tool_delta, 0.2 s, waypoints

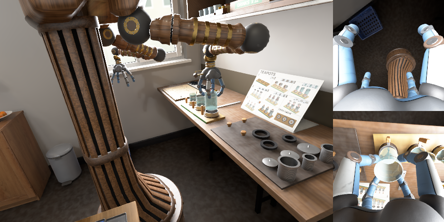R 253 396 1135, 0 100 -1, 41 1 91, 75, tips 0 -47 178, 47 0 178, 0 48 178, -48 0 178. L -445 361 1603, 0 100 0, 81 0 59, 195, tips 0 110 179, 110 0 179, 0 -110 179, -110 0 179. Base. Camera 570, -5 39 92, 99 12 0

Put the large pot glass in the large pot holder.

R499499507499500500486t500513496i480500492m500481493r520501493 L499499499 B500500500
